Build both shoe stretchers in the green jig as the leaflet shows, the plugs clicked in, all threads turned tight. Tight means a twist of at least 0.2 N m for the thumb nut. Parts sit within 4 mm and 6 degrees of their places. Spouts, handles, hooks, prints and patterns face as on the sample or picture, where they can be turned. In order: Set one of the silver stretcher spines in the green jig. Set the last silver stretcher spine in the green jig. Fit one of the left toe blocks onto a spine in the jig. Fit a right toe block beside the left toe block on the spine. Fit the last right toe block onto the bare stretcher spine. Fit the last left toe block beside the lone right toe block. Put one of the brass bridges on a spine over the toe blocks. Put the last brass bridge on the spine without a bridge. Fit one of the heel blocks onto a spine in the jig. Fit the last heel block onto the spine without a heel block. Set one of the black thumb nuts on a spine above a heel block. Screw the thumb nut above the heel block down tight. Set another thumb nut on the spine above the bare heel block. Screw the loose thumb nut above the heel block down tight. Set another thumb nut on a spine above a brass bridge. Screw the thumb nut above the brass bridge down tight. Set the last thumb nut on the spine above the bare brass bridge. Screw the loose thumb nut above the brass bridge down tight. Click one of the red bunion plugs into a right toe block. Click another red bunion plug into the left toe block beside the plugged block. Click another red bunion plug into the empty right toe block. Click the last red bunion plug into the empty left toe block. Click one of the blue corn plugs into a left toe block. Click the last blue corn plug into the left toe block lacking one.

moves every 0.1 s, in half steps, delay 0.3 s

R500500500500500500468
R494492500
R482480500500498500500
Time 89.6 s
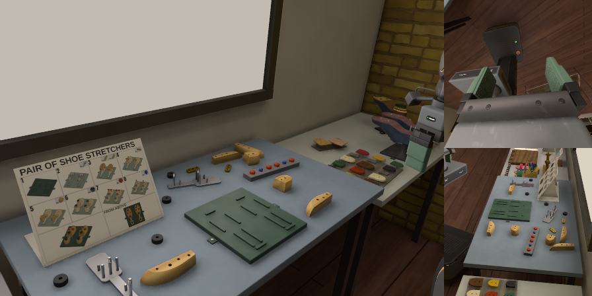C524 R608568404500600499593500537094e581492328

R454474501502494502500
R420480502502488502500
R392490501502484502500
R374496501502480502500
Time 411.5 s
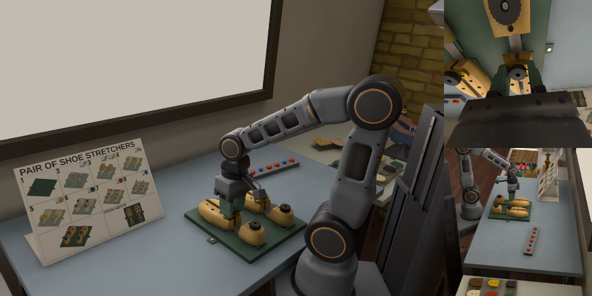C524 R515632454501600500434500425031e578540416

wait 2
R500500500500548500500
R500500500500594500500
R500500500500618500500
R500500500500620500500
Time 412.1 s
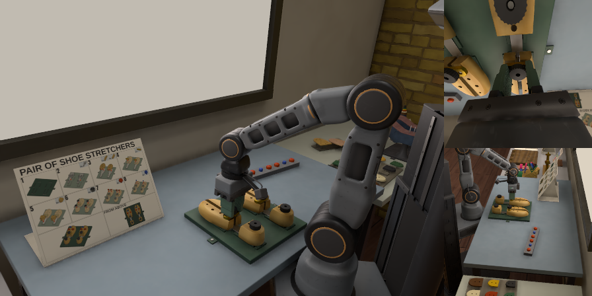C524 R515632454501600500434500425029e578540416

R500500500500620500500
R500500500500618500500
R500500500500618500500
R500500500500620500500
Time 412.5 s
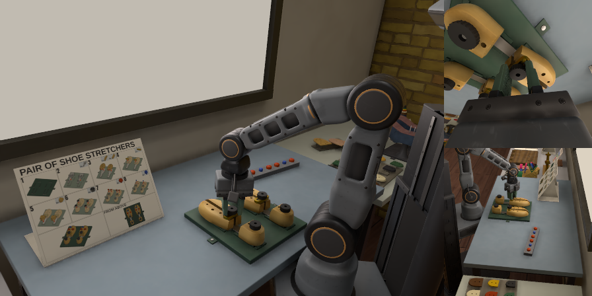C524 R515632454500600500400500498029e578540416

R500500500500620500500
R500500500500620500500
R500500500500620500500
R500500500500618500500
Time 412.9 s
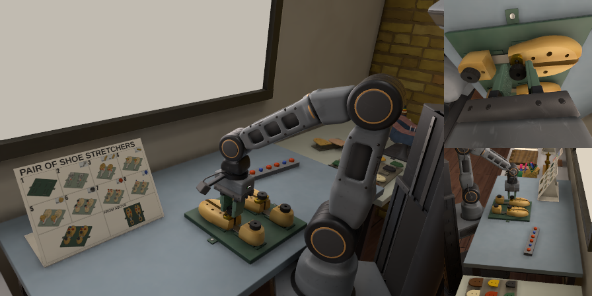C524 R515632454501600500432500574029e578540416

R500500500500618502500
R500500500500620502500
R500500500500620500500
R500500500500618502500
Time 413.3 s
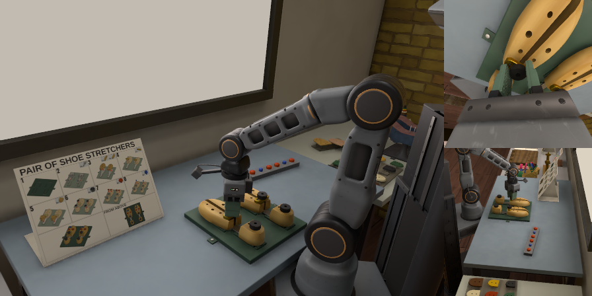C524 R515632454501600500510500599029e578540416

R500500500500620502500
R500500500500620500500
R500500500500618502500
R500500500500618502500
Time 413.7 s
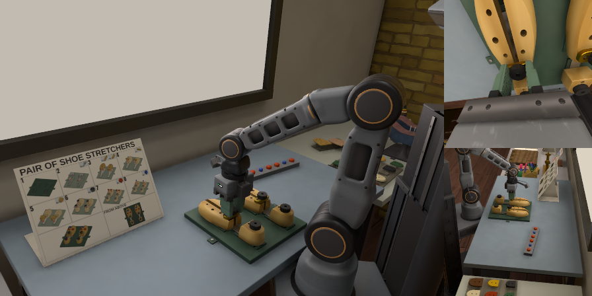C524 R515632454501600500582499557029e578540416

R500500500500618500500
R500500500500620500500
R500500500500620502500
R500500500500620502500
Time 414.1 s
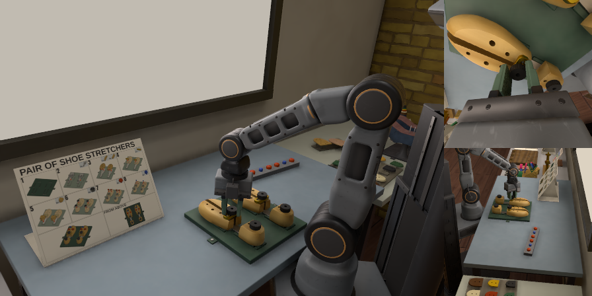C524 R515632454501600500597499476029e578540416

R500500500500618500500
R500500500500620500500
R500500500500620500500
R500500500500612500500
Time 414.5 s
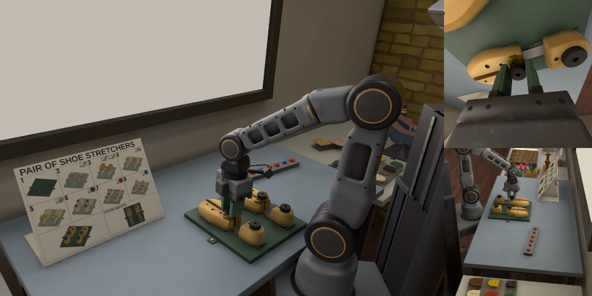C524 R515632454501600500546499411029e578540416

R500500500500570500500
R500500500500528500500
hold
hold
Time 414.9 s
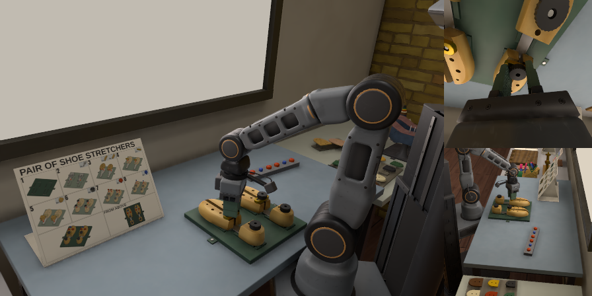C524 R515632454501600500469500405029e578540416

R500500500500500500510
R500500500500500500509
hold
hold
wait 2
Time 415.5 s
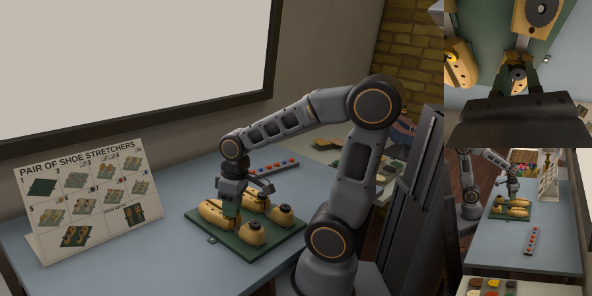C524 R515632454501600500463500407029e578540416

R500500500500492500500
R500500500500454500500
R500500500500412500500
R500500500500390500500
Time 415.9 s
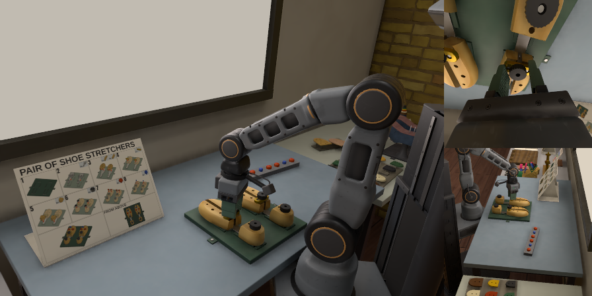C524 R515632454501600500464500407038e578540416

R500500500500384500500
R500500500500384502500
R500500500500384502500
R500500500502384500500
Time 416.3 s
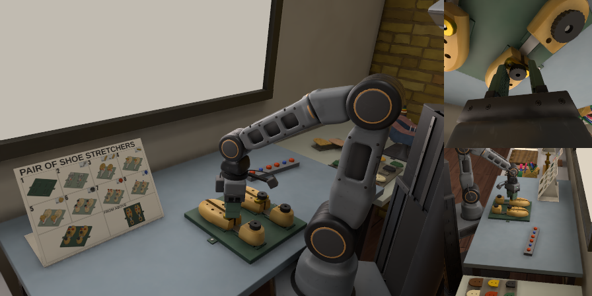C524 R515632454501600500514500401038e578540416

R500500500502384500500
R500500500500384500500
R500500500500384500500
R500500500500384500500
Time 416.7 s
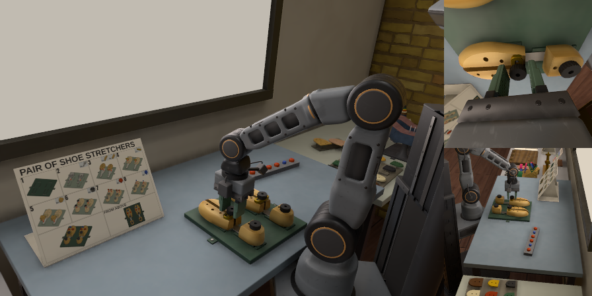C524 R515632454500600500582500443038e578540416

R500500500500384500500
R500500500500384500500
R500500500502386500500
R500500500502386500500
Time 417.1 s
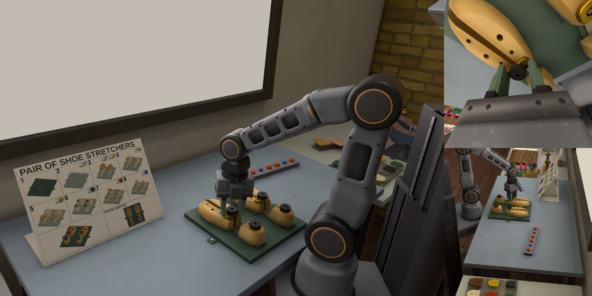C524 R515633454500600500597500523038e578540416

R500500500500384500500
R500500502500384498500
R500500502502384500481
R500500500502384500500
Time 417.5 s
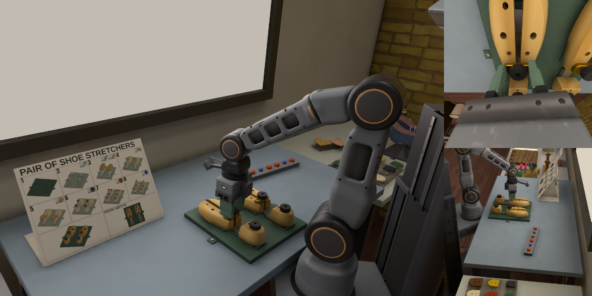C524 R515632454500600500549500587038e578540416

R500500498500392500500
R500500500500430500500
R500500500500472500500
hold
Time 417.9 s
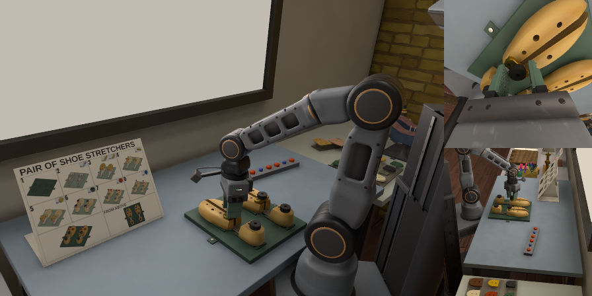C524 R515633454500600500470500595038e578540416

hold
hold
hold
hold
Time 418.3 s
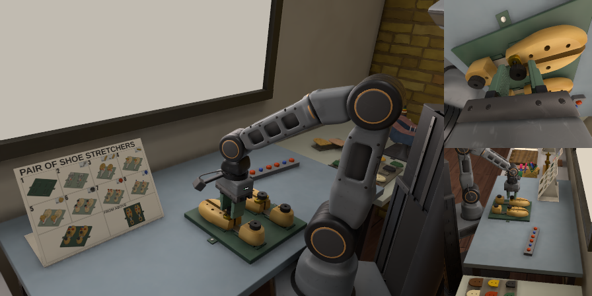C524 R515633454500600500441500581032e578540416

R500500500500546500500
R500500500500592500500
R500500500500614500500
R500500500498614500500
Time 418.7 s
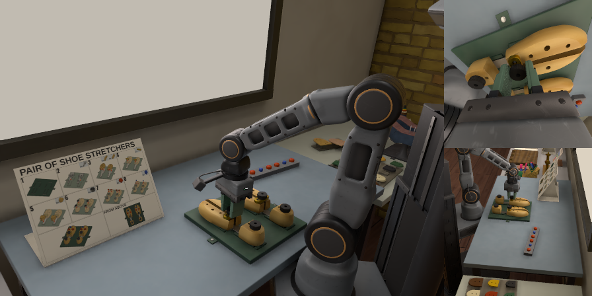C524 R515633454500600500442500581029e578540416

R500500500498616500500
R500500500500618500500
R500500500500616500500
R500500500498616502500
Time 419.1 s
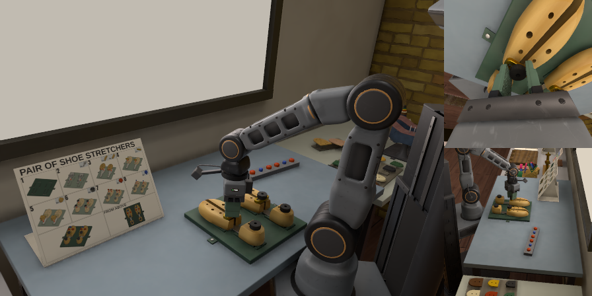C524 R515633454501600500509500600029e578540416

R500500502498616502500
R500500500500618500500
R500500500500620500500
R500500500500622502500
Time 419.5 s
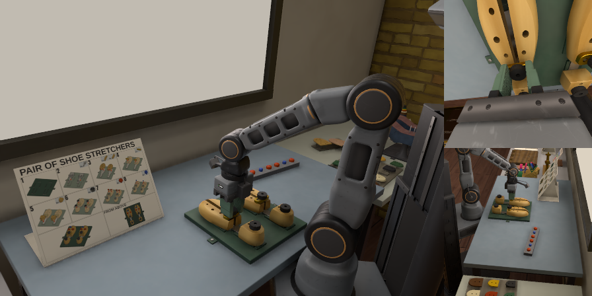C524 R515633454501600500579499561029e578540416

R500500500500622502500
R500500500500624500500
R500500500498626500500
R500500502498624500500
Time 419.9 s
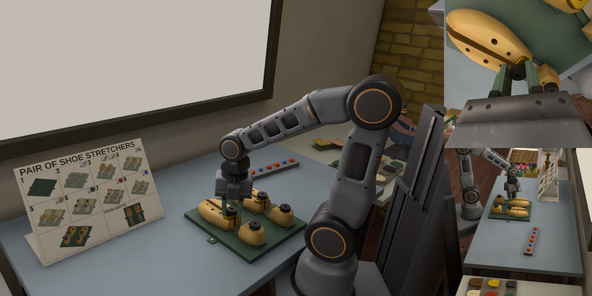C524 R515633454500600500599500485029e578540416

R500500502500622500500
R500500500500624500500
R500500500500624500500
R500500502500616500500
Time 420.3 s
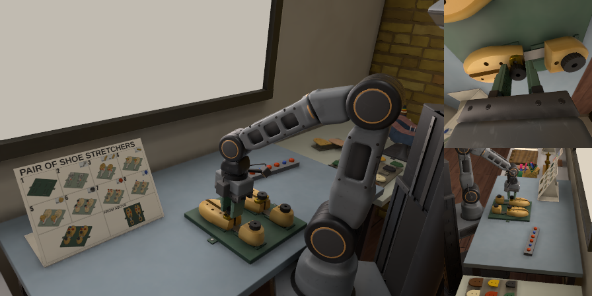C524 R515633454501600500556499417030e578540416

R500500502500578500500
R498500502500534500500
hold
hold
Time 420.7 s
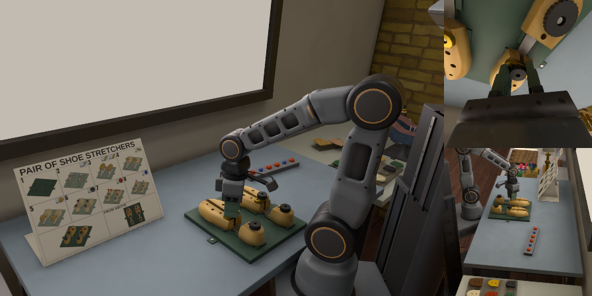C524 R515633454501600500478500402029e578540416

R500500502500508500510
hold
hold
hold
hold
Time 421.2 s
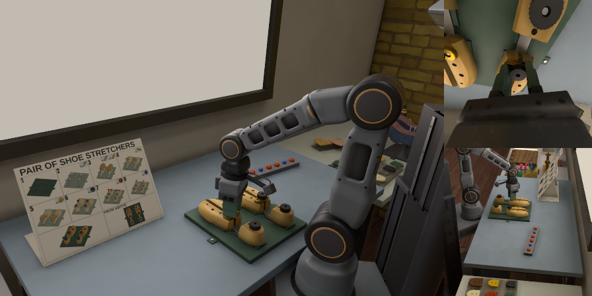C524 R515633454501600500467500406028e578540416

hold
R500488498
R500474500500500500503
R502460504
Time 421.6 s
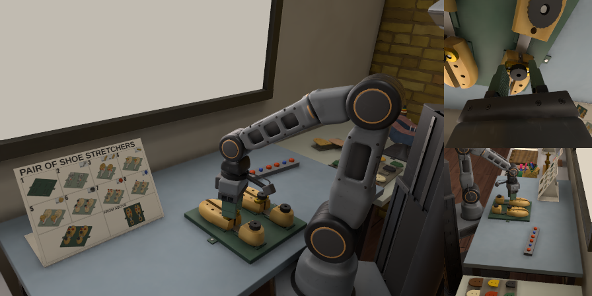C524 R515633454501600500464500407038e578540416

R508458514500502500500
R521470537
R534488561500502500500
R548498585
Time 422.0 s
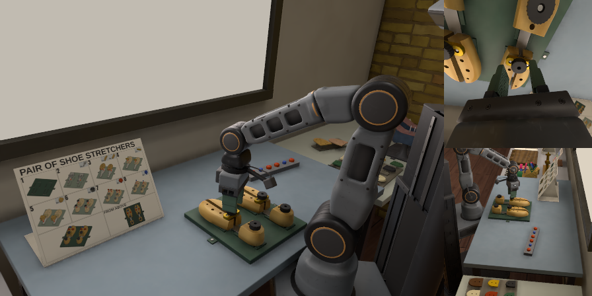C524 R515627454500600500464500407041e580540415

R557500600
R561500608
R563502612502496498500
R563502612502492498500
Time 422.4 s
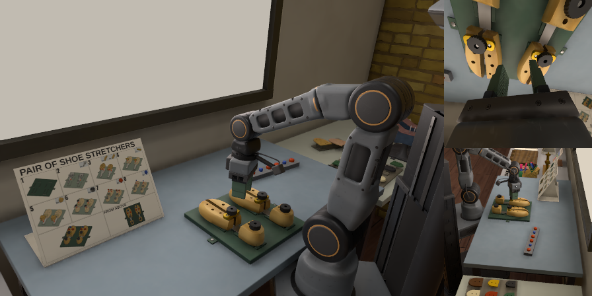C524 R523624468500600499463499407041e579540413

R565502612502490498500
R565500612502486500500
R563500610502484500500
R563500610502480498500
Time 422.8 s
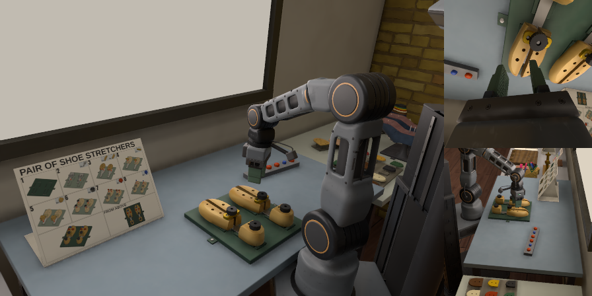C524 R536624491500600499466499406041e572540420

R563502612500478498500
R563502612500474498500
R563502610502472500500
R563500612502470500500
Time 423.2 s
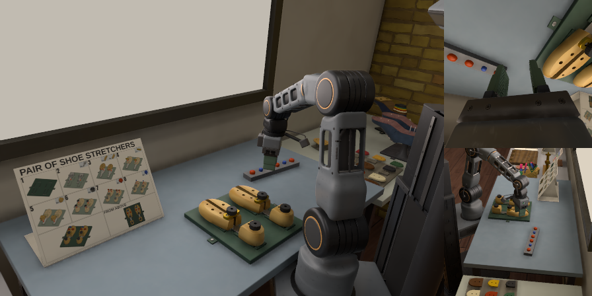C524 R549624513500600499477499403041e568541435

R561502610502470498500
R563502612502466498500
R561502608502466500500
R557510602500468500500
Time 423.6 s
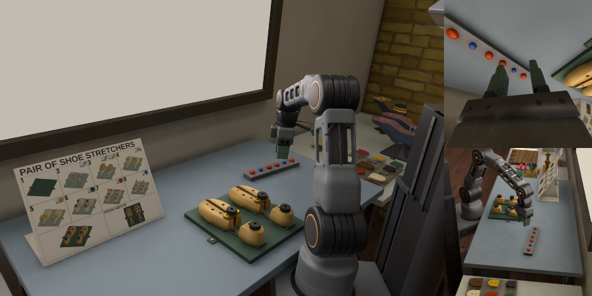C524 R562624536500600499497499400041e569547453

R550520589500472500500
R534538561502480498500
R519550537502488498500
R506544516
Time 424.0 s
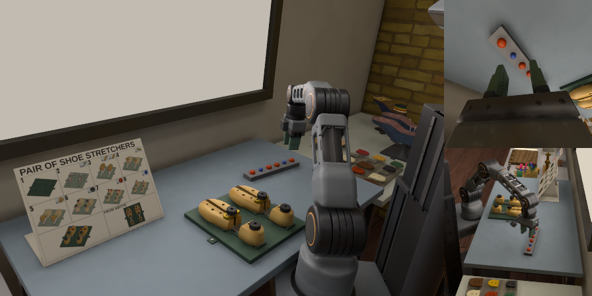C524 R574625557500600499519499402041e573560471

R500526506
R500512500
hold
R500502500
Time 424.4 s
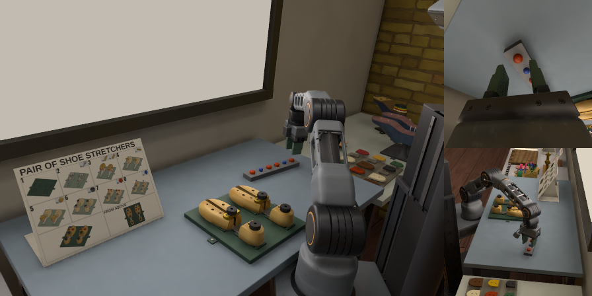C524 R578634564501600499527499404041e575569480

hold
hold
R498508500500498500500
R498516500500498502490
R498532500
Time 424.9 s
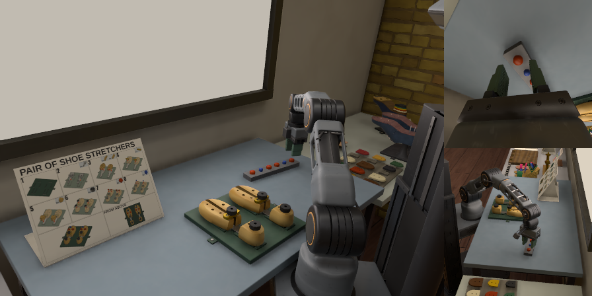C524 R578635564501600500527499404041e575569480

R500540500500500500500
R500536500
R500524500
hold
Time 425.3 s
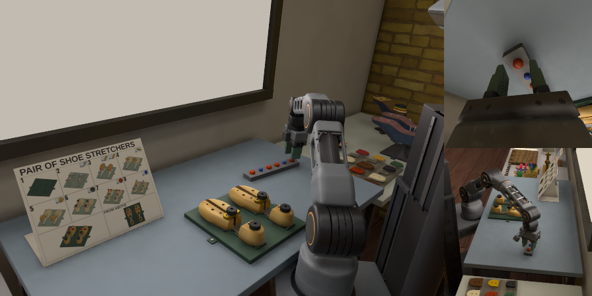C524 R578639564500600499528499404041e575570481

R500504500
hold
R500500500500500500479
hold
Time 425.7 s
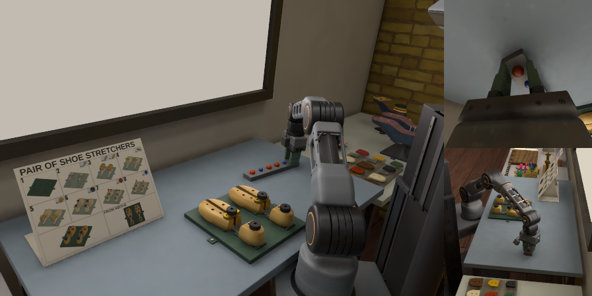C524 R578644564501600499528499404031e575571482

hold
hold
hold
hold
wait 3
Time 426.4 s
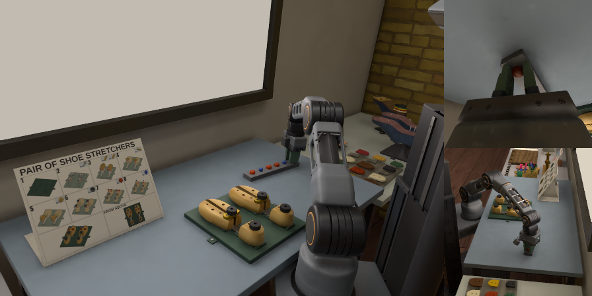C524 R578644564501600499528499404020e575571482

hold
R500488500
R500474500
R498446496
R492426488
R481422467500498500500
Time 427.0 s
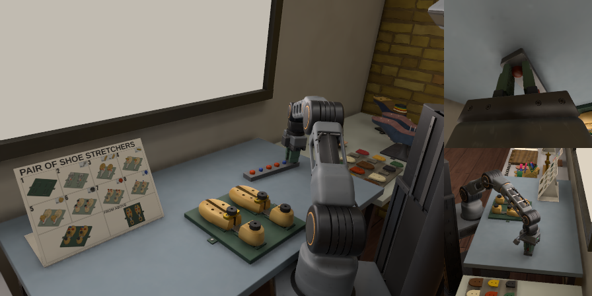C524 R578642564501600499528499404018e575571482

R465436445500496500500
R452464421500494500500
R443484402500492500500
R437498392498490500500
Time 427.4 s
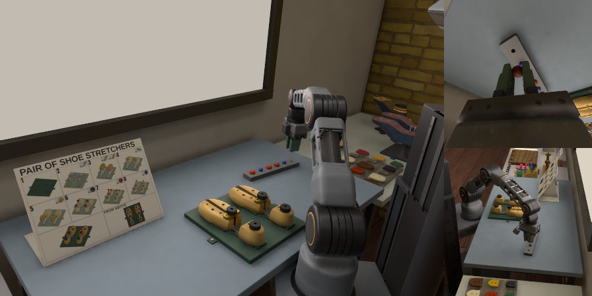C524 R575628559501600500529500404019e574565477

R437500394498488500500
R437500394498486500500
R437500392498486500500
R435500392498484502500
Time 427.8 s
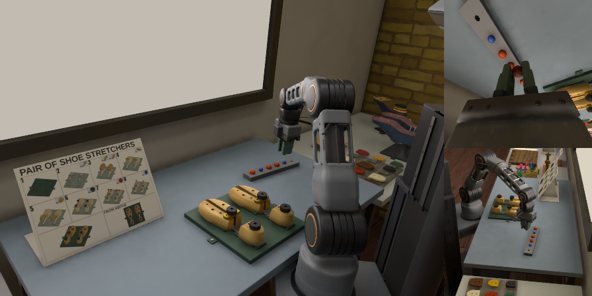C524 R563625540501600500535500406019e570551460

R433500392500482502500
R435500394500478500500
R435500394498476500500
R439500400498476500500
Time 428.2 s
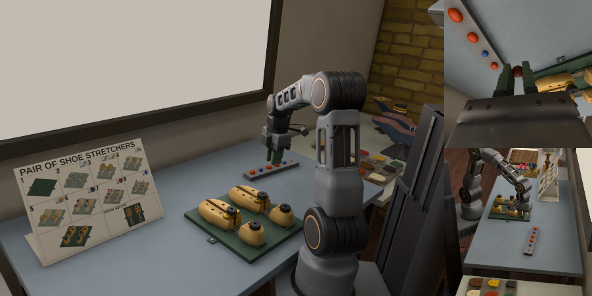C524 R550625518501600500545500411019e568543443

R446504413498476500500
R462514435498482502500
R475526461498488502500
R488526484
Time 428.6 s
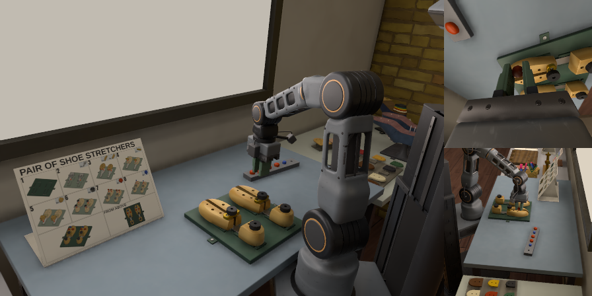C524 R537625496501600500559500419019e569540427

R494520494500498500500
R500512500
hold
R500502502
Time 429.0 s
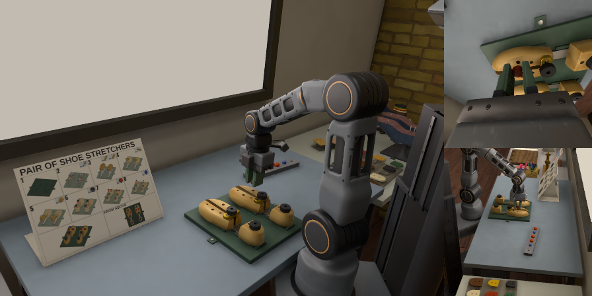C524 R533629489501600500565499424019e570540423

hold
hold
R500506500
R498512500500498500500
R498512500
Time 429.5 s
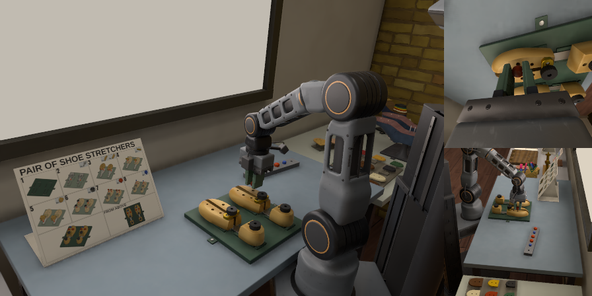C524 R533631489501600500565499424019e570540424

R498508500
R500506500
R500506500
R500508500
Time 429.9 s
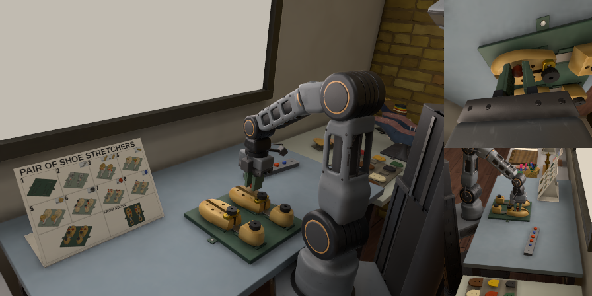C524 R533632489501600500565499424019e569540425

R500510502
hold
R500504502
hold
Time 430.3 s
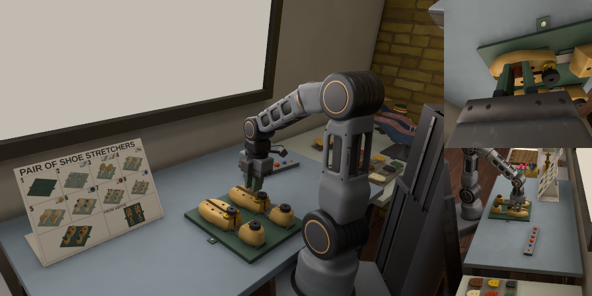C524 R533634489501600500565499424019e569540426

hold
R500510502
R500516500
R500520500
R500522500
R500526500
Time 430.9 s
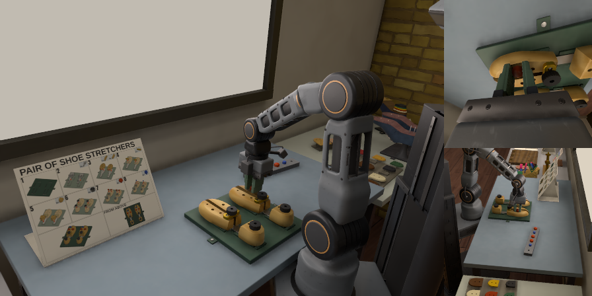C524 R533635489501600500565499424019e569540426

R500530500
R500532500
hold
R500524500
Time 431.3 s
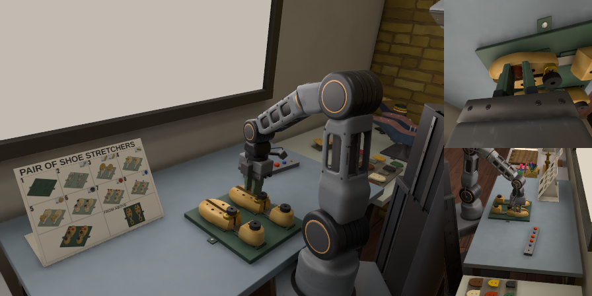C524 R533635489501600500565500424019e568540427

R500514500
R500508498
R498502498
hold
hold
